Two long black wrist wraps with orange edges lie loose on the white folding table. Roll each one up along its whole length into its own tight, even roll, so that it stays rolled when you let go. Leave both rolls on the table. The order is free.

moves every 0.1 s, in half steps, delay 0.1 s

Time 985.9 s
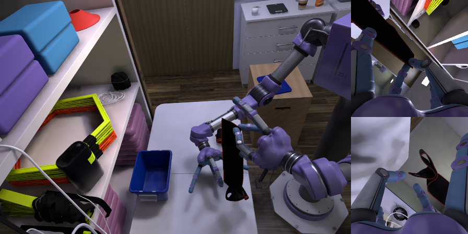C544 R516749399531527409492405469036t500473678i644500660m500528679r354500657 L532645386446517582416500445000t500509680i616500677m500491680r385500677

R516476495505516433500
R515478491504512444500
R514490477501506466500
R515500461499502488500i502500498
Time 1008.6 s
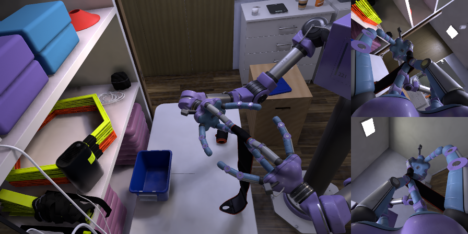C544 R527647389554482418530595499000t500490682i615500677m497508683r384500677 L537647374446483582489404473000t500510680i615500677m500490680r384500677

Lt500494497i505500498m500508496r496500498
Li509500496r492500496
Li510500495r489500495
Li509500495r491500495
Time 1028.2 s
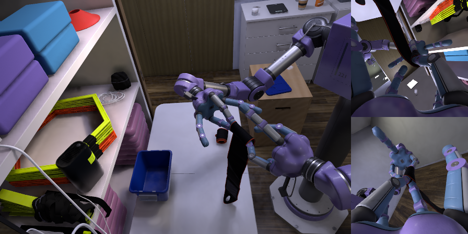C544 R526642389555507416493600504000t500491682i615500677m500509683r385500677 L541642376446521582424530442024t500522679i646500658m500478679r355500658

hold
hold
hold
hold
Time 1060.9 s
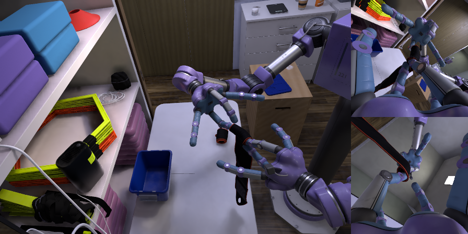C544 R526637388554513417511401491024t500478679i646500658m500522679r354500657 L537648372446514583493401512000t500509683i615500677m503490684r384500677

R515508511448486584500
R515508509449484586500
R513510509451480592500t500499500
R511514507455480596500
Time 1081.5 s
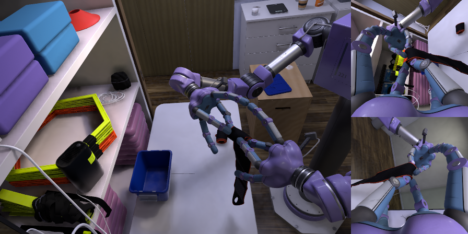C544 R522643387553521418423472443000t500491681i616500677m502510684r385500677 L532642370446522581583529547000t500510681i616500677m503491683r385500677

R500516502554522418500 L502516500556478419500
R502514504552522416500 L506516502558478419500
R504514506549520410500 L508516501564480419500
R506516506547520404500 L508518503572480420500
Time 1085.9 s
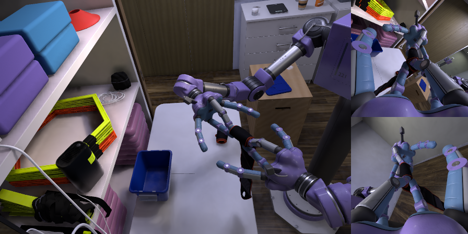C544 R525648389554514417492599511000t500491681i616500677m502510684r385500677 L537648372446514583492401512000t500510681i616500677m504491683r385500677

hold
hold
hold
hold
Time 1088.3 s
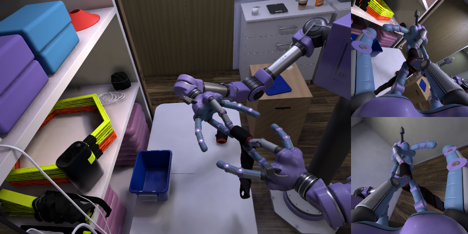C544 R525648389554514417492599511000t500491681i616500677m502510684r385500677 L537648372446514583492401512000t500510681i616500677m504491683r385500677

hold
hold
hold
hold
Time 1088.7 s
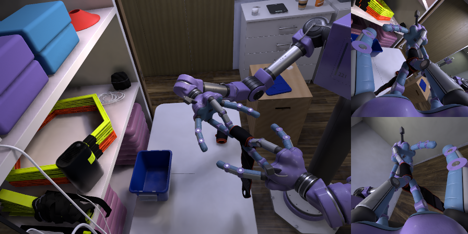C544 R525648389554514417492599511000t500491681i616500677m502510684r385500677 L537648372446514583492401512000t500510681i616500677m504491683r385500677

hold
hold
hold
hold
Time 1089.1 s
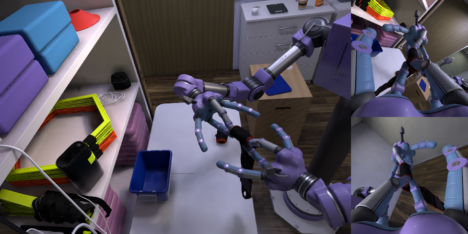C544 R525648389554514417492599511000t500491681i616500677m502510684r385500677 L537648372446514583492401512000t500510681i616500677m504491683r385500677

hold
hold
hold
hold
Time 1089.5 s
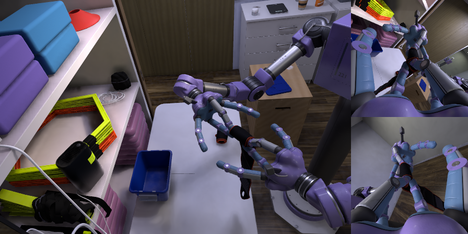C544 R525648389554514417492599511000t500491681i616500677m502510684r385500677 L537648372446514583492401512000t500510681i616500677m504491683r385500677

hold
hold
hold
hold
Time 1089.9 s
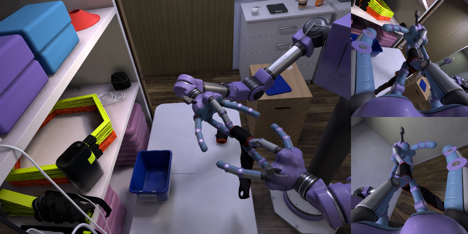C544 R525648389554514417492599511000t500491681i616500677m502510684r385500677 L537648372446514583492401512000t500510681i616500677m504491683r385500677

hold
hold
hold
hold
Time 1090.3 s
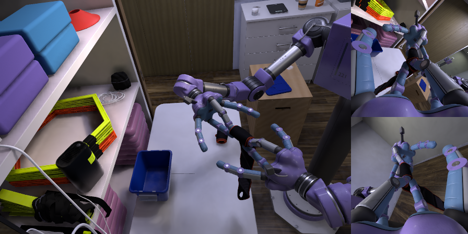C544 R525648389554514417492599511000t500491681i616500677m502510684r385500677 L537648372446514583492401512000t500510681i616500677m504491683r385500677

hold
hold
hold
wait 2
R502500498t500510494i502500499m498482491r498500499
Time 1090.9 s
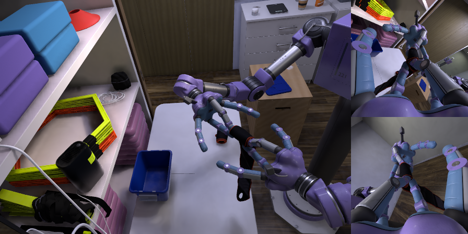C544 R525648389554514417492599511000t500491681i616500677m502510684r385500677 L537648372446514583492401512000t500510681i616500677m504491683r385500677

Rt500502496i513500493m498492495r487500493
R502502498t500491498i517500491m498509499r474500485
R500502500498500502500t500487500i522500486m498506494r478500487
R498502496487498517500t500487499i519500487m498516496r484500489
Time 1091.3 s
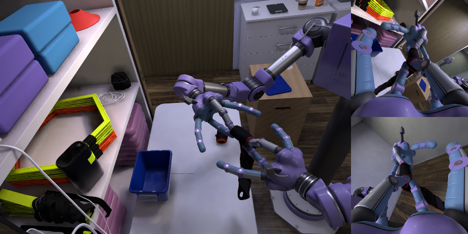C544 R525648389554514417492599511000t500490680i622500674m502510683r378500674 L537648372446514583492401512000t500510681i616500677m504491683r385500677

R496500494475494538500t500490499i514500489m499511498r491500492
R493496489462490557500m500507501
R491492487455488570500
R491490485454486580500i504500497r495500496
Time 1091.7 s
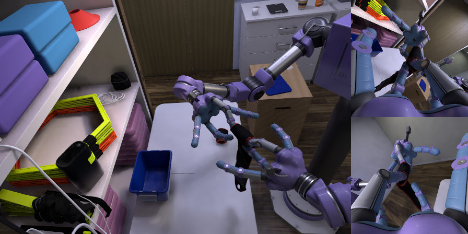C544 R525648388554513417467594494027t500476678i644500660m500522679r357500660 L537648372446514583492401512000t500510681i616500677m504491683r385500677

R491488483457484590500i503500497r495500496
R491484485455482594500t500501501i503500497
R495480486453480590500r499500499
R497480490448478584500t500502501
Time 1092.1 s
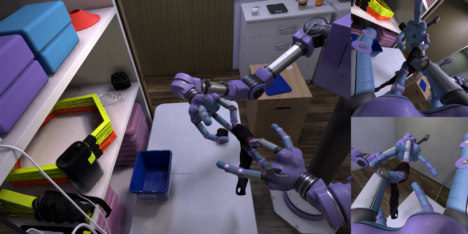C544 R522646385554520418422550462028t500475678i645500658m500522679r354500658 L537648372446514583492401512000t500510681i616500677m504491683r385500677

R500480494446478582500t500502500
R502482498446480580500t500502500
R506482500444480579500t500502500
R508484501442480575500
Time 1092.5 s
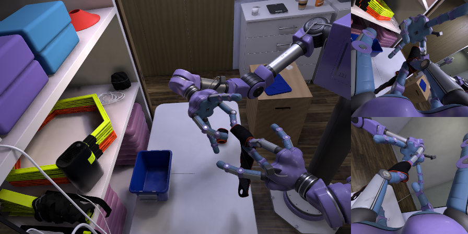C544 R522642383553522418421479443025t500477679i646500658m500522679r355500659 L536648372446514583492401512000t500510681i616500677m504491683r385500677

R510488505440482573500
R513488509440484573500t500501500
R515490509440486577500
R515492509440486581500
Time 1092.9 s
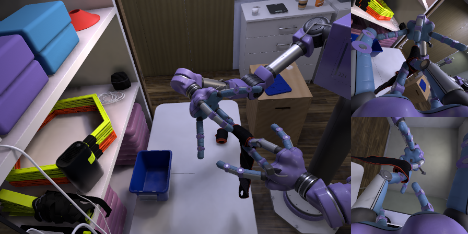C544 R525639384554516417457421457024t500478679i646500658m500522679r355500659 L537648372446514583492401512000t500510681i616500677m504491683r385500677

R517496511442484585500
R517500513444486585500
R517502511446486582500
R517508511448484582500
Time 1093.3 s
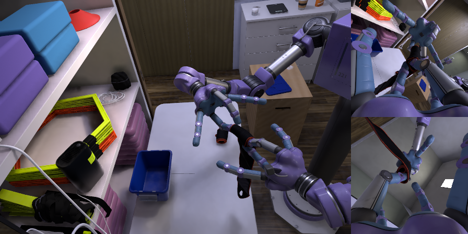C544 R528638386554514417517402495024t500479679i646500658m500522679r355500659 L537648372446514583492401512000t500510681i616500677m504491683r385500677

R515508509449484586500t500500499
R513510509451482592500
R511514509453480596500
R507516508453480592500
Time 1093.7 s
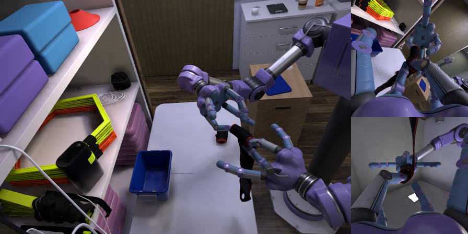C544 R531639388554518418570437532024t500479678i646500658m500522679r355500659 L537648372446514583492401512000t500510681i616500677m504491683r385500677

R504518506450480582500
R500516504455480568500
R498514502464484555500t500501501m500497500r499500499
R498510500479492534500t500504501m500494500
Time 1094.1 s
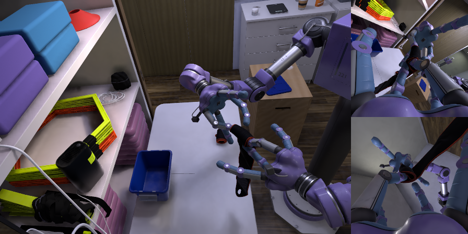C544 R532643390553522418583502555024t500479678i646500658m500522679r355500659 L537648372446514583492401512000t500510681i616500677m504491683r385500677

R498504500491496513500
Rt500505500m500494499
Rt500506500m500494500
Rm500494500
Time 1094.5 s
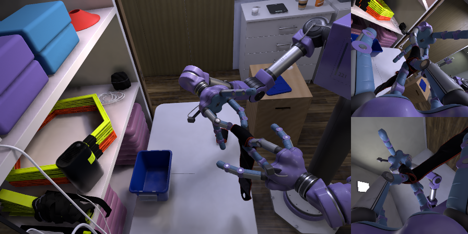C544 R532644390554522419579520558014t500483679i646500658m500516679r356500659 L536648372446514583492401512000t500510681i616500677m504491683r385500677

Rt500506500m500494500
Rt500506499m500493499
Rt500506500m500492501
Rt500506499m500491500
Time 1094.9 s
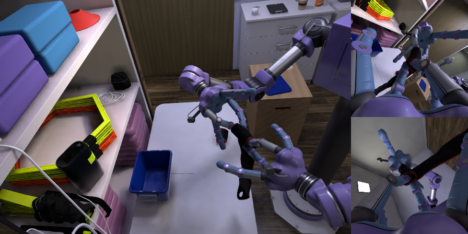C544 R532644390554522419579520558002t500489680i646500658m500511680r356500659 L537648372446514583492401512000t500510681i616500677m504491683r385500677

Rt500508499m500490498
hold
Rt500510494i497500503m500485493r500501500
Rt500513492i492500506m500479490r505500504
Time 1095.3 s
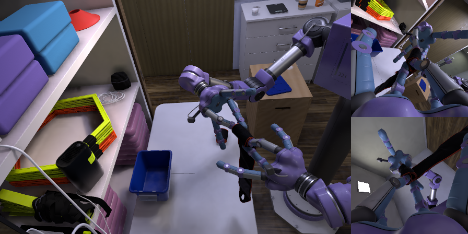C544 R532644390554522419579520558001t500491682i646500658m500511684r356500659 L537648372446514583492401512000t500510681i616500677m504491683r385500677

Rr509500507
Ri492500506r510500507
R498502500i492500506r506500504
Ri492500505r502500501
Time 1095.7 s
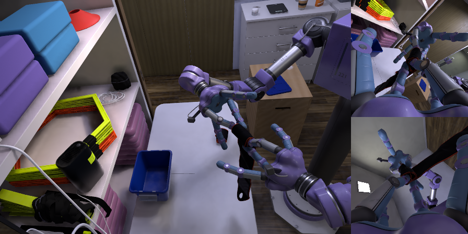C544 R532644390554522419579520558000t500490682i638500664m500509683r368500669 L537648372446514583492401512000t500510681i616500677m504491683r385500677

R498502500i492500505r499500499
R496500500i492500505
Ri492500505
R496500498i491500505r495500497
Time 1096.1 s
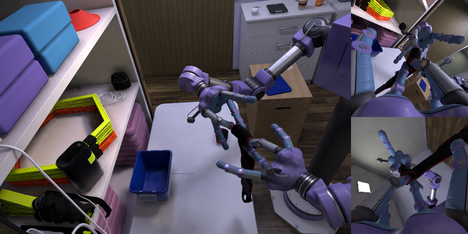C544 R531645390554522419579520558000t500490682i628500670m500509683r376500674 L537648372446514583492401512000t500510681i616500677m504491683r385500677

Ri491500504
R498500498i493500504
hold
hold
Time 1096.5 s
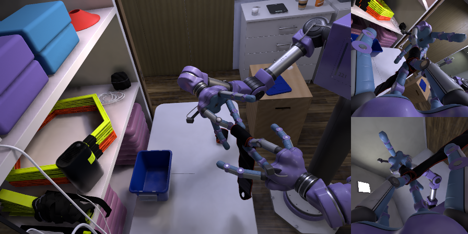C544 R530645390554522419579520558000t500490682i618500676m500509683r372500672 L537648372446514583492401512000t500510681i616500677m504491683r385500677

hold
Ri499500500
hold
hold
